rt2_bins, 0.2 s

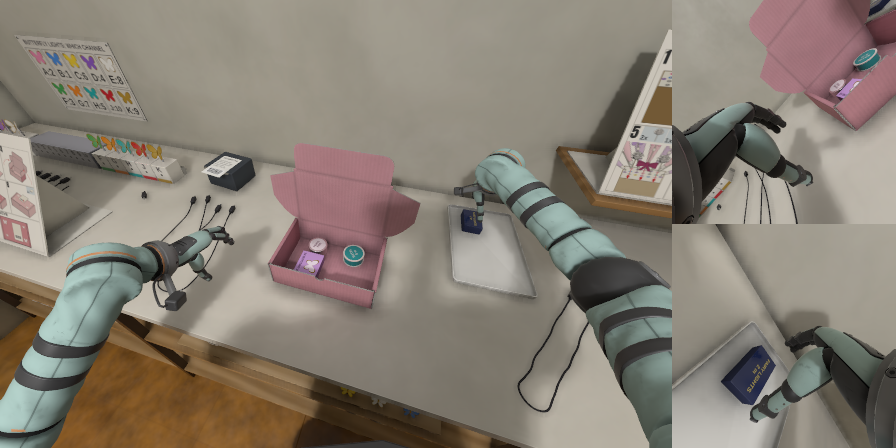R 670 -456 895, -10 -23 -97, 94 -34 -1, 81, tips 13 -13 102, 18 92 103, 3 92 104. L 497 210 939, 29 -14 -95, -86 40 -32, 70, tips 12 2 105, 17 -81 105, 4 -80 105. Base. Camera 149 -7 1369, 71 -6 -70, -7 -100 1

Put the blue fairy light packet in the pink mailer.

0 129 126 128 128 128 126 0 128 128 128 128 128 128 128 128 128 128 128 128 128 128 128 33 128 128 128 128 128 128 128 128 128 128 128 128
